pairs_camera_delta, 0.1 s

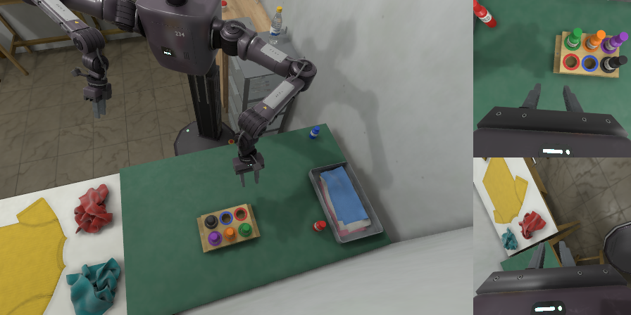R -567 -183 965, -25 80 55, 11 -54 83, 28. L 52 97 925, 9 78 62, -96 22 -14, 45. Base. Camera 996, 3 -46 -89

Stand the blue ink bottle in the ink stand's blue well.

R: position x=+0 y=+0 z=+0 | L: position x=+38 y=-29 z=+17 rotation rx=-0.2 ry=-2.4 rz=-5.0 | base forward=+0 left=+0 turn_left=+0.0
